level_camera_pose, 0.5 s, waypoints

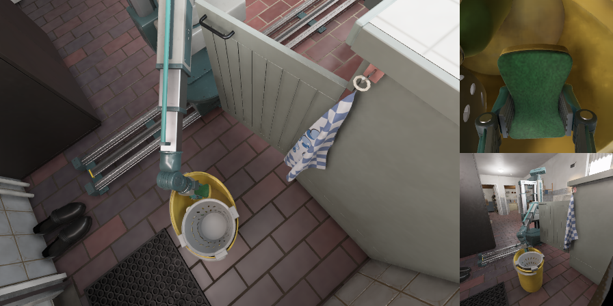R -238 943 145, 23 97 -4, -2 5 100, 43. Base. Camera 1173, -9 94 33, 99 10 0
R441736286523597496498505600043 B500500500

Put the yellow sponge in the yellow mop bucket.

R442760285523597495499505600042
